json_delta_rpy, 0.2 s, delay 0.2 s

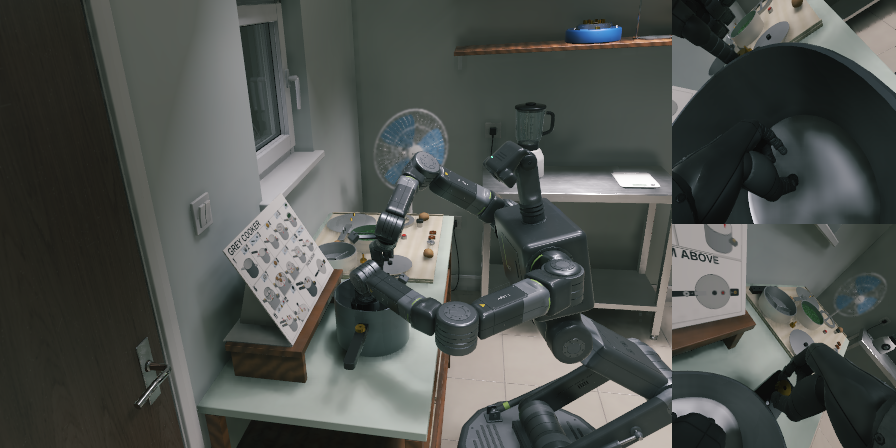R 504 -70 135, 0 -1 -100, 15 -99 1, 8, tips 17 31 124, 17 64 127, 7 45 62, -10 43 56, -22 42 51. L 540 55 22, 0 15 -99, -6 99 15, 19, tips 15 -23 125, 15 -71 125, 6 -43 75, -10 -40 66, -22 -39 60. Base. Camera 603 1409 911, 1 -93 -38, -100 2 -7

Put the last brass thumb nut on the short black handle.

{"right": {"position": {"x": -0.7, "y": -1.1, "z": 0.4}, "rotation": {"roll": 0.1, "pitch": -0.2, "yaw": -0.4}, "grip": 0.19, "thumb": {"thumb_x": 0.2, "thumb_y": -7.6, "thumb_z": 0.2}, "index": {"index_x": -1.1, "index_y": 6.3, "index_z": -0.6}, "middle": {"middle_x": 0.0, "middle_y": -1.0, "middle_z": 5.1}, "ring": {"ring_x": 0.1, "ring_y": -1.1, "ring_z": 2.4}, "little": {"little_x": -0.6, "little_y": 0.7, "little_z": 2.7}}, "left": {"grip": 0.28, "index": {"index_x": 0.1, "index_y": 0.9, "index_z": 0.3}}}
